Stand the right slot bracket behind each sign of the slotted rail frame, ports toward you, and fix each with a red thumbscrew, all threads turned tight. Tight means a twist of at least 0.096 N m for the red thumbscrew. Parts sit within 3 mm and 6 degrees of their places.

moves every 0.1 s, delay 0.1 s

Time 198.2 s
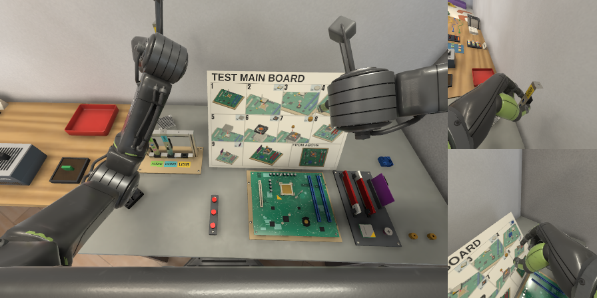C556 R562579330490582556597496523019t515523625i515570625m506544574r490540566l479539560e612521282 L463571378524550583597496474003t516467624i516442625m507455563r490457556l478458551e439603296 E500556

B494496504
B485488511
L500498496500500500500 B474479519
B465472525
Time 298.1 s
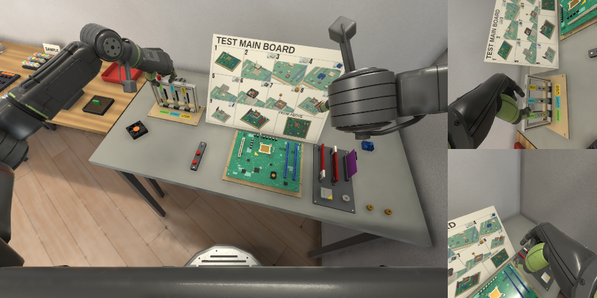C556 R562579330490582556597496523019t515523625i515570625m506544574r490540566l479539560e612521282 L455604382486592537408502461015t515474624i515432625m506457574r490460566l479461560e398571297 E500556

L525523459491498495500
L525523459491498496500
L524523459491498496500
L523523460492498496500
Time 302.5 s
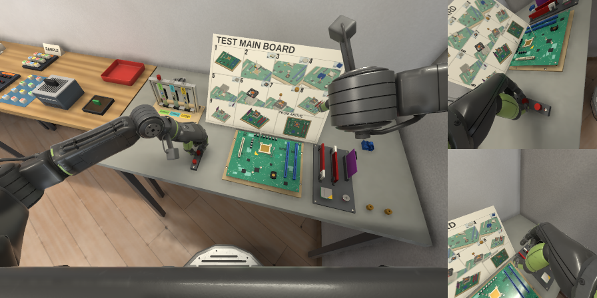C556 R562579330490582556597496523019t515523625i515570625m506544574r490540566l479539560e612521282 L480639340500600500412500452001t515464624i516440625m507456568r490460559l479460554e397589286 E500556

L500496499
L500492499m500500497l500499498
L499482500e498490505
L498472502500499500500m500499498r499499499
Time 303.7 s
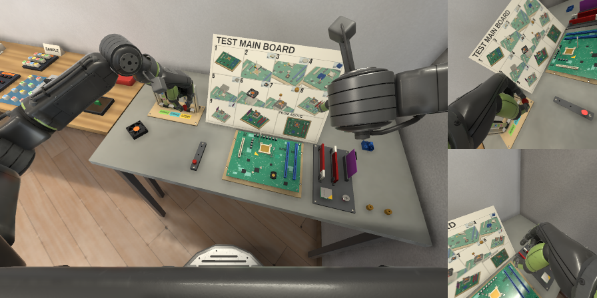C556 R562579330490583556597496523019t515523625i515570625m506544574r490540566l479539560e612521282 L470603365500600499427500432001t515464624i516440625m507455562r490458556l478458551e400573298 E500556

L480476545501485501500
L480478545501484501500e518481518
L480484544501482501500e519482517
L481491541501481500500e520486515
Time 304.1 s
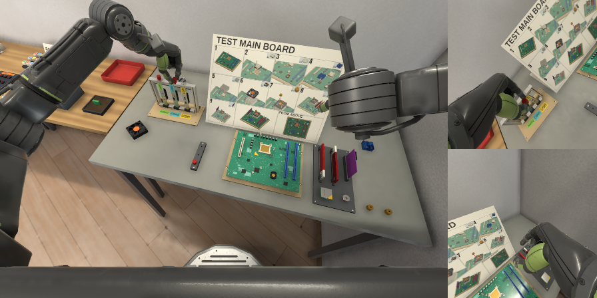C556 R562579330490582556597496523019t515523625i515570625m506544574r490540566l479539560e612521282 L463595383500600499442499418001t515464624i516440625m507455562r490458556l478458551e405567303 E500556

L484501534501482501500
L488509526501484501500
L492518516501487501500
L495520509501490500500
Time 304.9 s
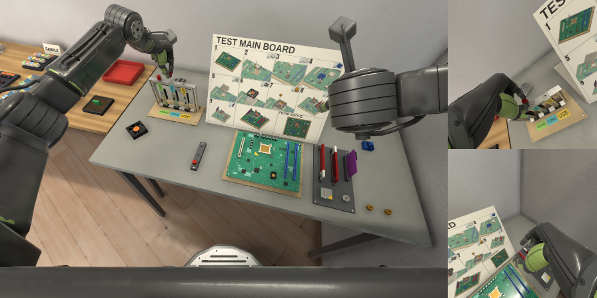C556 R562579329490583556597496523019t515523625i515570625m506544574r490540566l479539560e612521282 L456604398500600500472500404001t515464624i516440625m507455562r490458556l478458551e415567308 E500556

hold
L500499499
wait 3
L500499498
L500500498501500499500
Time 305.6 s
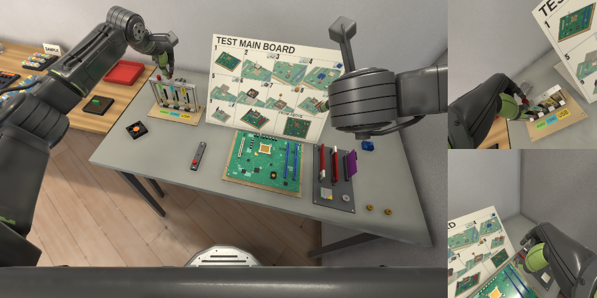C556 R562579330490582556597496523019t515523625i515570625m506544574r490540566l479539560e612521282 L456605398499600499472499404001t515464624i516440625m507455562r490458556l478458551e415567308 E500556

L499502498
L499503498
L499503498
L500502498
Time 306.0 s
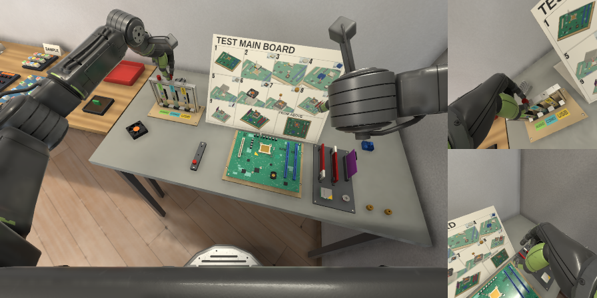C556 R562579330490582556597496523019t515523625i515570625m506544574r490540566l479539560e612521282 L456606398500600500472500404001t515464624i516440625m507455562r490458556l478458551e414568308 E500556

L500502498501500500500
L500502499
L499502499
L500503499
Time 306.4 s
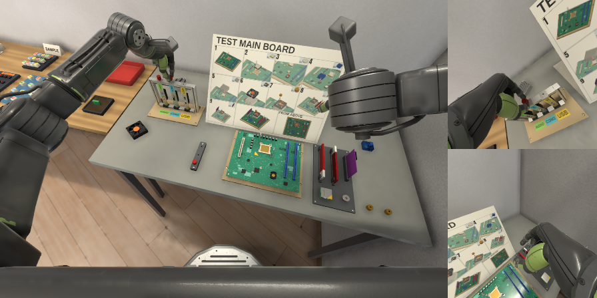C556 R562579330490582556597496523019t515523625i515570625m506544574r490540566l479539560e612521282 L456607398500600501472501404001t515464624i516440625m507455562r490458556l478458551e414569307 E500556

L500497499
hold
hold
hold
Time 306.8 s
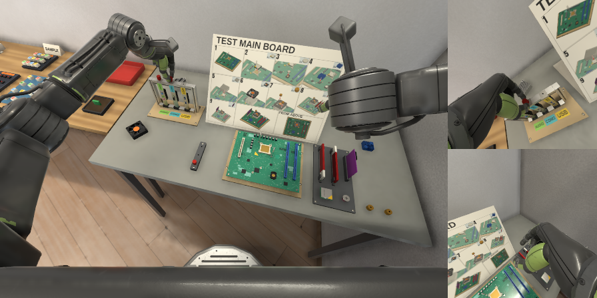C556 R562579330490583556597496523019t515523625i515570625m506544574r490540566l479539560e612521282 L456608398500600501472501404002t515464624i516441625m507455562r490458556l478458551e414569307 E500556

hold
hold
hold
L500500499
L500500498
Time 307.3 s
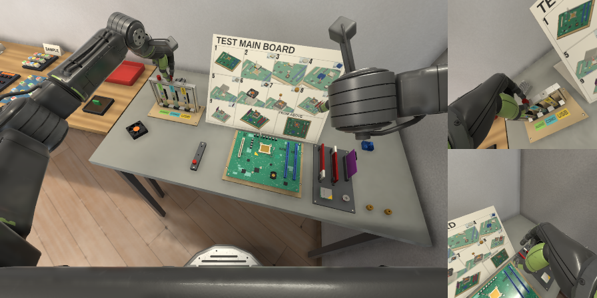C556 R562579330490582556597496523019t515523625i515570625m506544574r490540566l479539560e612521282 L456607398500600501472501404002t515464624i516441625m507455562r490458556l478458551e414569307 E500556

hold
L500500498
hold
hold
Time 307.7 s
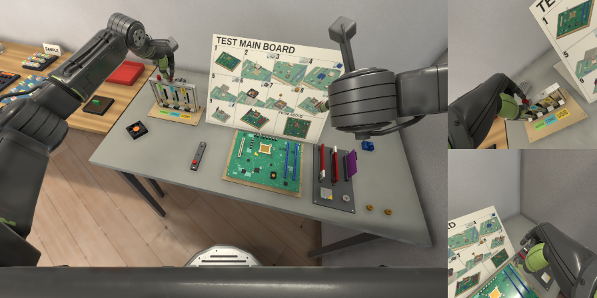C556 R562579330490582556597496523019t515523625i515570625m506544574r490540566l479539560e612521282 L456607398500600501472501404002t515464624i516441625m507455562r490458556l478458551e414569307 E500556

L501500499
hold
Lt503489497i502511496r500499500
L500499499
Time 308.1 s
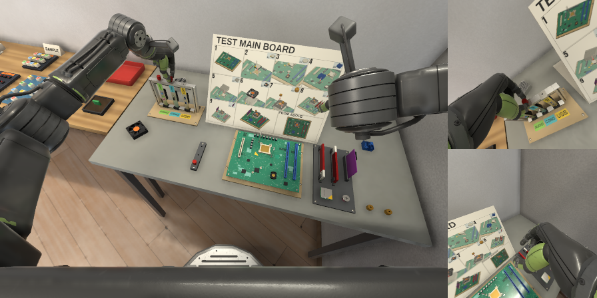C556 R562579330490583556597496523019t515523625i515570625m506544574r490540566l479539560e612521282 L456608398500600501472501404001t515464624i516441625m507455562r490458556l478458551e414569307 E500556

L500499500
L500499500
L500499498
L500499498
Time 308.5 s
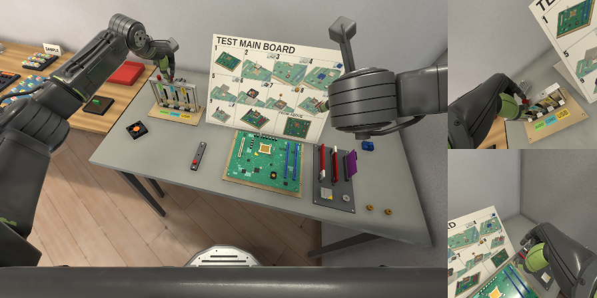C556 R562579330490582556597496523019t515523625i515570625m506544574r490540566l479539560e612521282 L456608398500600501472501404002t516465624i516441625m507455562r490457556l478458551e414569307 E500556

hold
hold
hold
hold
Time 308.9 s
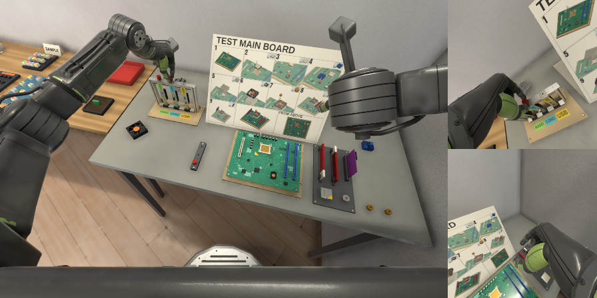C556 R562579330490583556597496523019t515523625i515570625m506544574r490540566l479539560e612521282 L456608398500600501472501404002t516465624i516441625m507455562r490457556l478458551e414569307 E500556

hold
hold
L499500499
L499501499
L500502499
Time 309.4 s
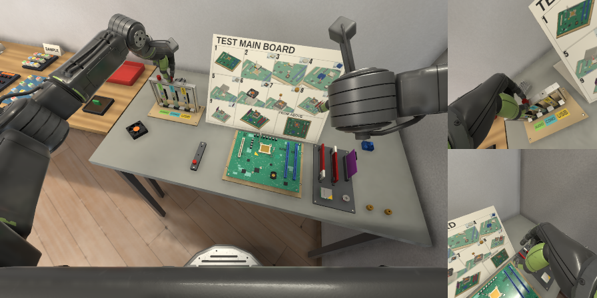C556 R562579330490582556597496523019t515523625i515570625m506544574r490540566l479539560e612521282 L456608398500600501472501404002t516465624i516441625m507455562r490457556l478458551e414569307 E500556

L500503499
L500499499
Lt500489497
hold
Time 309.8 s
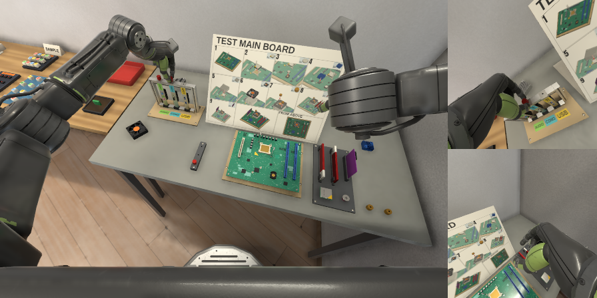C556 R562579330490582556597496523019t515523625i515570625m506544574r490540566l479539560e612521282 L456608398500600501472501404002t516465624i516441625m507455562r490457556l478458551e414569308 E500556

hold
hold
hold
Lt501492497i501508497m500500501r500500501l500500501
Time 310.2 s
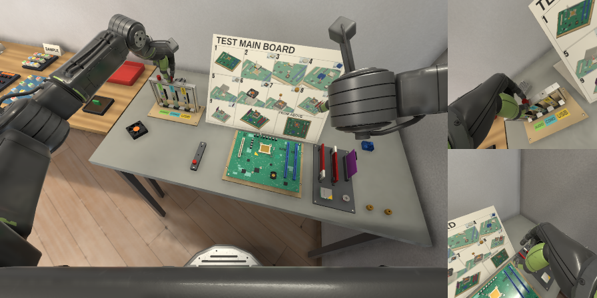C556 R562579330490583556597496523019t515523625i515570625m506544574r490540566l479539560e612521282 L456608398500600501472501404002t516465625i516441625m507455562r490457556l478458551e414569307 E500556

Lt500503500i500497500m500500502r500501502
Lt500505500i500495500m500500503l500501502
Lr500501502
Lt501502500i499498500m500501502r500500502l501501502
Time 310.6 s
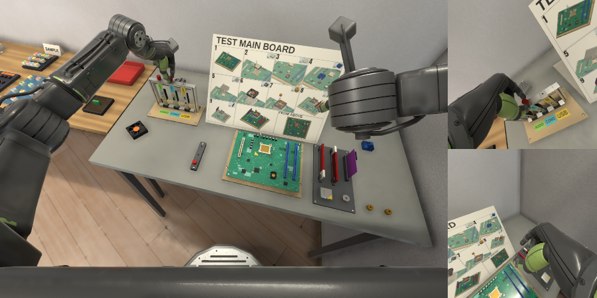C556 R562579330490583556597496523019t515523625i515570625m506544574r490540566l479539560e612521282 L456608398500600501472501404005t516467625i516439625m507455564r490458558l478459552e414569307 E500556

Lm500501502r500500502
Lt501499500r500500502l501500502
Lt501495499i501505499m500500502
Lt501489498i502511498r500500501
Lt500485497i502516497r500500501
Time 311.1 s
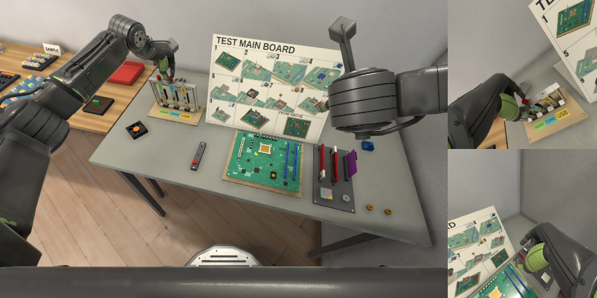C556 R562579330490582556597496523019t515523625i515570625m506544574r490540566l479539560e612521282 L456608398500600501472501404007t517468624i515437625m507456567r490458561l479459555e414569307 E500556

Lt497487497i502514496
hold
Lt498486496i503513495m500500501
Li503513495l500500501
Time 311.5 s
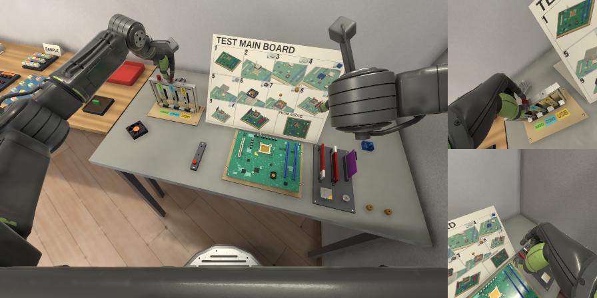C556 R562579330490582556597496523019t515523625i515570625m506544574r490540566l479539560e612521282 L456608398500600501472501404001t514465625i516442625m507456568r490458561l479459555e414569307 E500556

L499499498t499485496i503513495
Lt500484496i503514495
Lt500484496
Lt501484496i502515495r500500501
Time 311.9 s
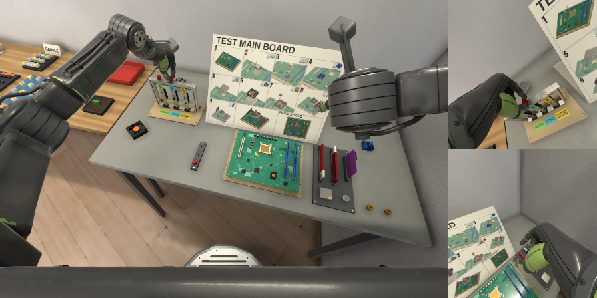C556 R562579330490582556597496523019t515523625i515570625m506544574r490540566l479539560e612521282 L456608398500600501472501404000t512464625i520442625m507456569r490458562l478459556e414569307 E500556

hold
Lt496498500i502502500
Lt495500500i503499500
Lt495501500i504498500
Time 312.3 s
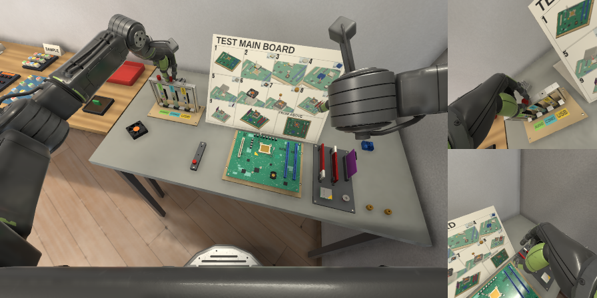C556 R562579330490582556597496523019t515523625i515570625m506544574r490540566l479539560e612521282 L456608398500600501472501404000t507462625i525444625m507456569r490458562l478459556e414569307 E500556

Lt498503500i501497500
Lt505506500i496494500
Lt510506500i490494500
Lt512505500i489496500
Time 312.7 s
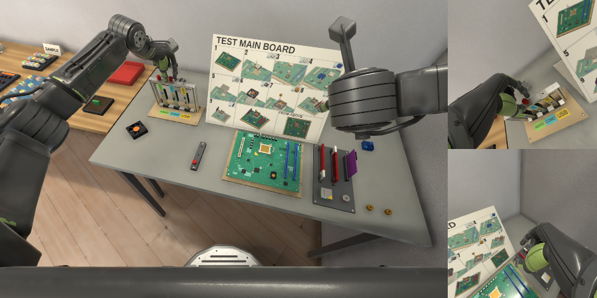C556 R562579330490583556597496523019t515523625i515570625m506544574r490540566l479539560e612521282 L456608398500600501472501404001t505465625i526441625m507456569r490458563l478459556e414569307 E500556

Lt508500499i493501499
Lt504493498i498508498
Lt501486497i501514497
Lt501485496i502515496
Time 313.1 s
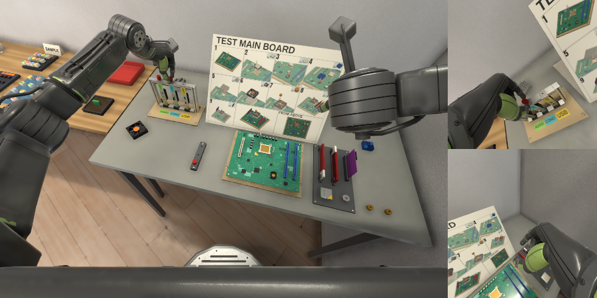C556 R562579330490582556597496523019t515523625i515570625m506544574r490540566l479539560e612521282 L456608398500600501472501404004t516467624i516439625m507456569r490458563l478459556e414569307 E500556

Lt498487497
Li503514495
Lt497487496
Lt498486496i504514495
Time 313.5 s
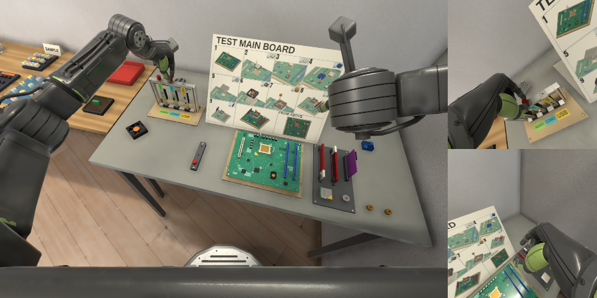C556 R562579330490582556597496523019t515523625i515570625m506544574r490540566l479539560e612521282 L456608398500600501472501404001t515464625i516441625m507456569r490458563l478459556e414569307 E500556

Lt499485496
Li503515495
Lt501484496
Li500515495
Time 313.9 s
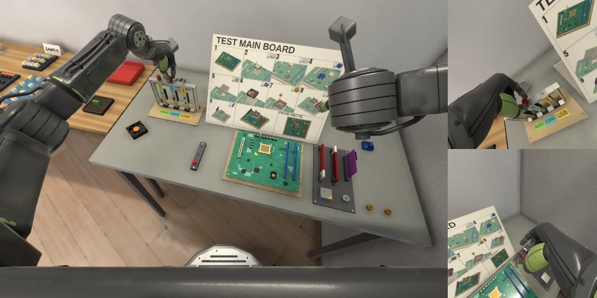C556 R562579330490582556597496523019t515523625i515570625m506544574r490540566l479539560e612521282 L456608398500600501472501404000t512463625i521442625m507456569r490458563l478459556e414569307 E500556

Lt503485497
Lt496500500i503501500
Lt495502500i505499500
Lt497503500i504497500
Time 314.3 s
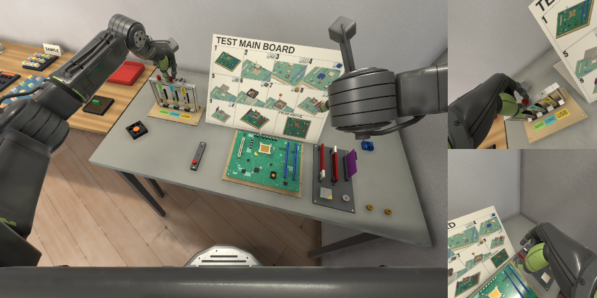C556 R562579330490582556597496523019t515523625i515570625m506544574r490540566l479539560e612521282 L456608398500600501472501404000t507462625i524444625m507456569r490458563l478459556e414569307 E500556

Lt502505500i499495500
Lt508506500i492494500
Lt512505500i489495500
Lt510502499i491499499
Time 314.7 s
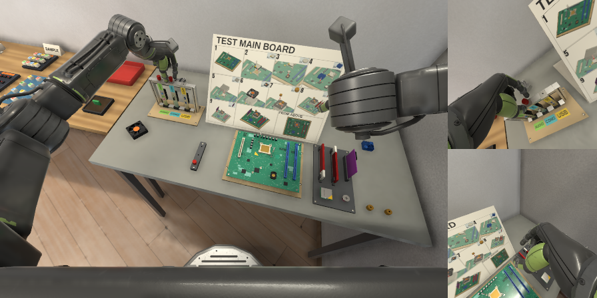C556 R562579330490583556597496523019t515523625i515570625m506544574r490540566l479539560e612521282 L456608398500600501472501404004t507466625i524439625m507456569r490458563l478459556e414569307 E500556

Lt506496499i496505499
Lt502488497i500512497
Lt501485497i502515496
Lt497487497i502514496
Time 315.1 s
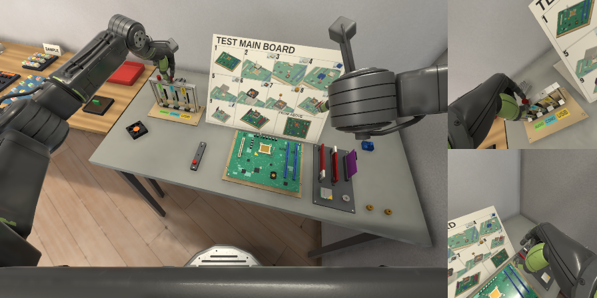C556 R562579330490582556597496523019t515523625i515570625m506544574r490540566l479539560e612521282 L456608398500600501472501404003t517465624i516440625m507456569r490458563l478459556e414569307 E500556

hold
Lt497487496i503514495
Lt498486496
Lt498485496i504515495
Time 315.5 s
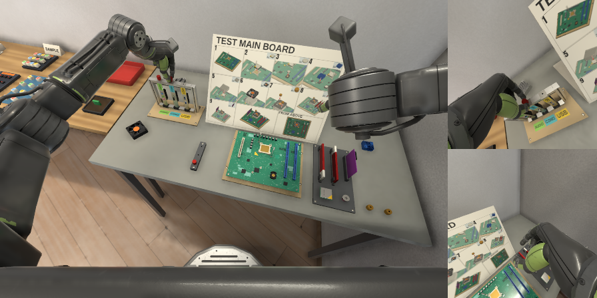C556 R562579330490582556597496523019t515523625i515570625m506544574r490540566l479539560e612521282 L456608398500600501472501404001t515464625i516441625m507456569r490458563l478459556e414569307 E500556

hold
Lt500484496i503515495
Li501515495
Lt503485497
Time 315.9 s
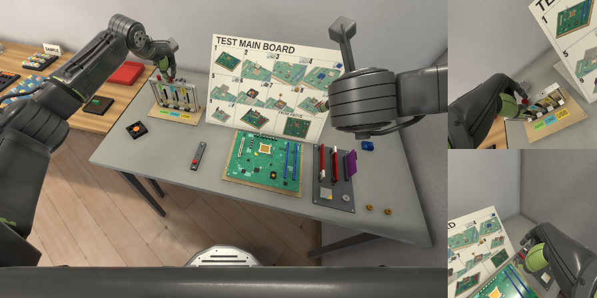C556 R562579330490582556597496523019t515523625i515570625m506544574r490540566l479539560e612521282 L456608398500600501472501404000t509463625i522443625m507456569r490458563l478459556e414569307 E500556

Lt497499500i502501500
Lt495501500i504499500
Lt495502500i504498500
Lt499504500i500497500
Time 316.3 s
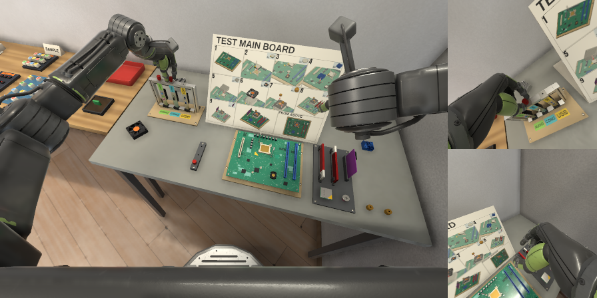C556 R562579330490583556597496523019t515523625i515570625m506544574r490540566l479539560e612521282 L456608398500600501472501404000t505462625i526443626m507456569r490458563l478459556e414569307 E500556

Lt506506500i495494500
Lt511506500i490494500
Lt512504500i490496500
Lt508498499i494502499
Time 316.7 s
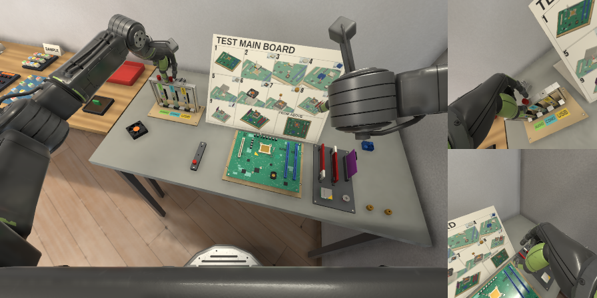C556 R562579330490583556597496523019t515523625i515570625m506544574r490540566l479539560e612521282 L456608398500600501472501404006t510467625i522438626m507456569r490458563l478459556e414569307 E500556

Lt503491498i498510498
Lt501485496i502515496
Lt497486497i502515496
hold
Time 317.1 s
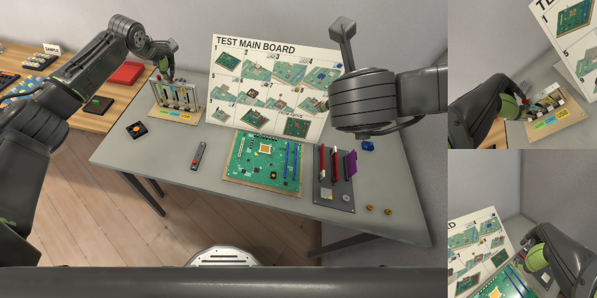C556 R562579330490582556597496523019t515523625i515570625m506544574r490540566l479539560e612521282 L456608398500600501472501404002t517465624i516440625m507456569r490458563l478459556e414569307 E500556

Lt497487496i502514495
Lt498486496i503514495
Li504515495
Lt499485496
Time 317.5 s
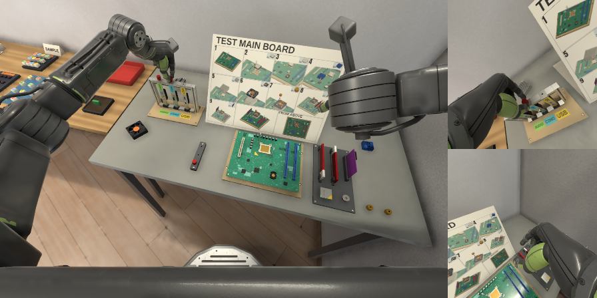C556 R562579330490582556597496523019t515523625i515570625m506544574r490540566l479539560e612521282 L456608398500600501472501404001t513464625i517441625m507456569r490458563l478459556e414569307 E500556

Lt500484496i503515495
hold
hold
Lt498498500i503502500
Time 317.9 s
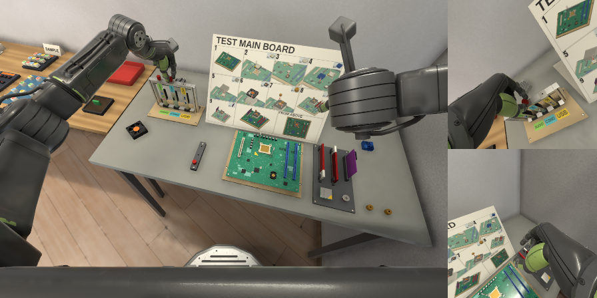C556 R562579330490582556597496523019t515523625i515570625m506544574r490540566l479539560e612521282 L456608398500600501472501404000t509462625i522443626m507456569r490458563l478459556e414569307 E500556

Lt496500500i504500500
Lt495501500i505499499
Lt498503500i502498499
Lt503505500i497495500
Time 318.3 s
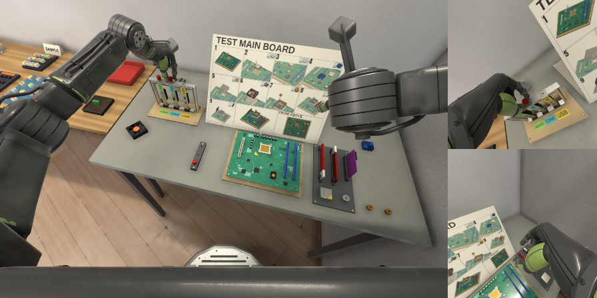C556 R562579330490583556597496523019t515523625i515570625m506544574r490540566l479539560e612521282 L456608398500600501472501404000t504463625i527443625m507456569r490458563l478459556e414569307 E500556

Lt509506500i491494500
Lt512505500i489495500
L500499499t509501499i492500499
Lt505494499i497507499
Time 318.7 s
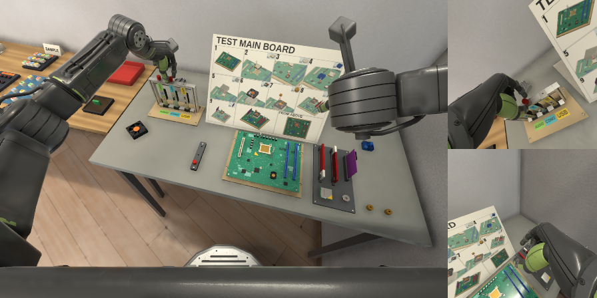C556 R562579330490582556597496523019t515523625i515570625m506544574r490540566l479539560e612521282 L456608398500600501472501404007t514469625i518437625m507456569r490458563l478459556e414569307 E500556

Lt502487497i501513497
Lt501485496i502515496
Lt497487497i502514496
Lt497487496
Lt498486496i503514495
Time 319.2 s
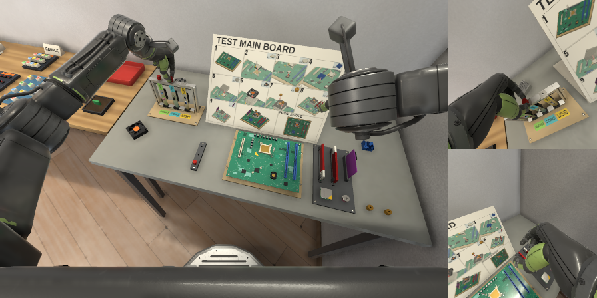C556 R562579330490582556597496523019t515523625i515570625m506544574r490540566l479539560e612521282 L456608398500600501472501404002t516465625i516441625m507456569r490458563l478459556e414569307 E500556

Li504514495
Lt499485496
Lt499484496i503515495
hold
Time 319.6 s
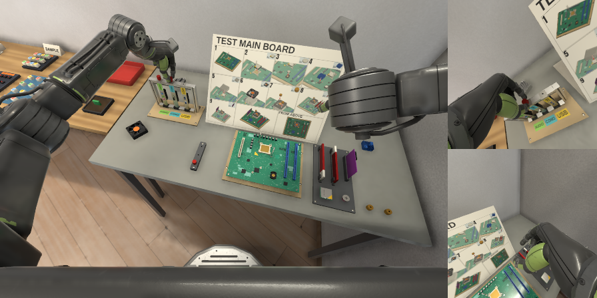C556 R562579330490582556597496523019t515523625i515570625m506544574r490540566l479539560e612521282 L456608398500600501472501404001t513464625i519442625m507456569r490458563l478459556e414569307 E500556

Lt502484496i501515495
Lt503485497
Lt496499500i503501500
Lt495501500i504498500
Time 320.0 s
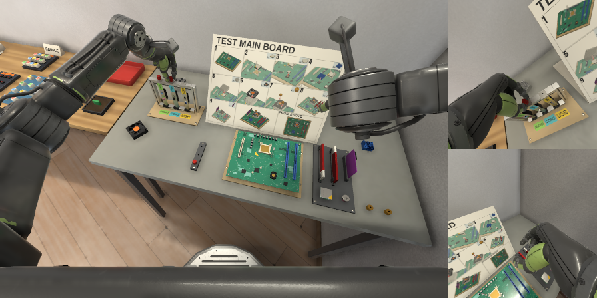C556 R562579330490582556597496523019t515523625i515570625m506544574r490540566l479539560e612521282 L456608398500600501472501404000t508462625i524445625m507456569r490458563l478459556e414569307 E500556

Lt496503500i503497500
Lt501505500i499495500
Lt507506500i493494500
Lt512506500i490495500
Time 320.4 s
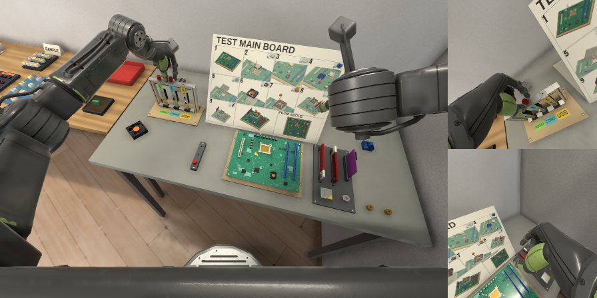C556 R562579330490583556597496523019t515523625i515570625m506544574r490540566l479539560e612521282 L456608398500600501472501404002t505465625i526441625m507456569r490458563l478459556e414569307 E500556

Lt511503500i491498500
Lt507497499i495503499
Lt503489498i499510498
Lt501485496i502515496
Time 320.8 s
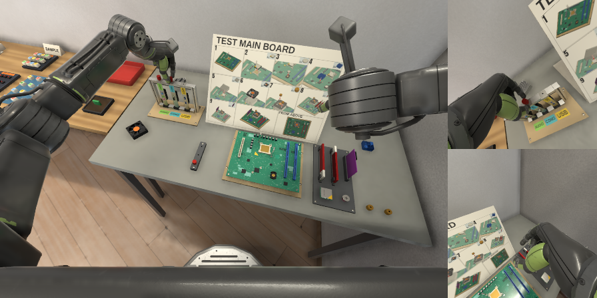C556 R562579330490582556597496523019t515523625i515570625m506544574r490540566l479539560e612521282 L456608398500600501472501404006t516468625i516438625m507456569r490458563l478459556e414569307 E500556

Lt497487497i502515496
Lt497487496
Li502514495
Lt498486496i503514495
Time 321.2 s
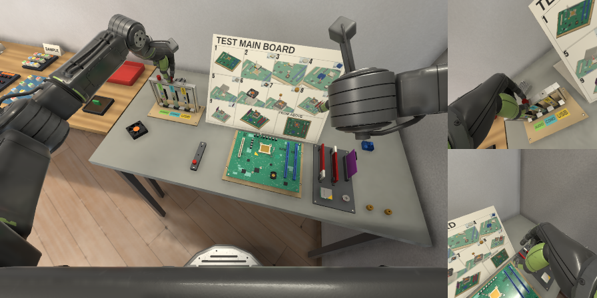C556 R562579330490582556597496523019t515523625i515570625m506544574r490540566l479539560e612521282 L456608398500600501472501404001t515465625i516441625m507456569r490458563l478459556e414569307 E500556

Lt499485496i504514495
Lt499484496i504514495
Li503514495
Lt501484496i501515495
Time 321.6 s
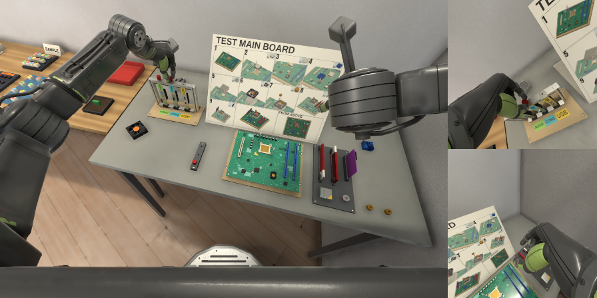C556 R562579330490582556597496523019t515523625i515570625m506544574r490540566l479539560e612521282 L456608398500600501472501404000t511464625i520442625m507456569r490458563l478459556e414569307 E500556

hold
Lt497498500i503502500
Lt495500500i504500500
Lt495501500i505498500
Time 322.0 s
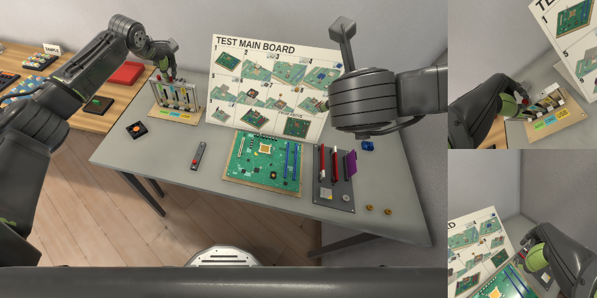C556 R562579330490582556597496523019t515523625i515570625m506544574r490540566l479539560e612521282 L456608398500600501472501404000t507462625i524444626m507456569r490458563l478459556e414569307 E500556

Lt499503500i501497499
Lt505506500i496494500
Lt510506500i490494500
Lt512505500i489496500
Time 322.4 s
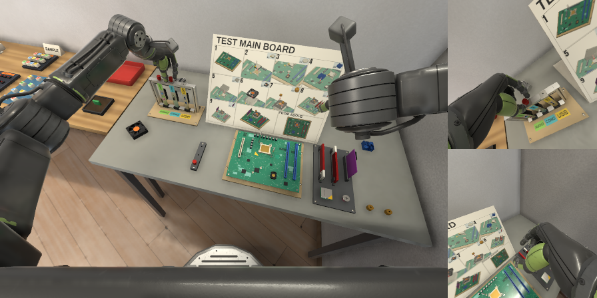C556 R562579330490583556597496523019t515523625i515570625m506544574r490540566l479539560e612521282 L456608398500600501472501404001t505465625i526441625m507456569r490458563l478459556e414569307 E500556

Lt508500499i493501499
Lt504493498i498508498
Lt501486497i501514497
Lt501485496i502515496
